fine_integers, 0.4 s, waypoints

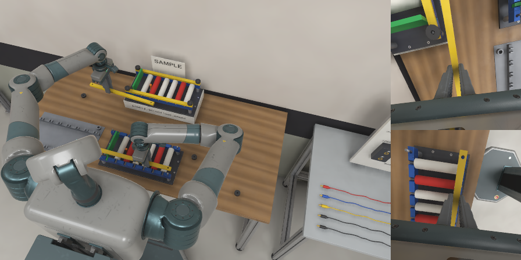R 399 32 924, 0 0 -100, -100 -1 0, 15. L 723 361 936, 0 0 -100, -100 7 0, 15. Base. Camera -144 -332 2235, 50 13 -86, 28 -96 1
39943,3236,92365,-22296,22130,6,1516,72332,36084,93592,-21455,22917,-20,1516,0,0,0

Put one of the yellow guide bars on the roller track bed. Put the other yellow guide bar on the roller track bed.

38897,3258,90944,-22329,22099,24,0,72324,36088,93617,-21453,22910,-14,15,1,0,-2
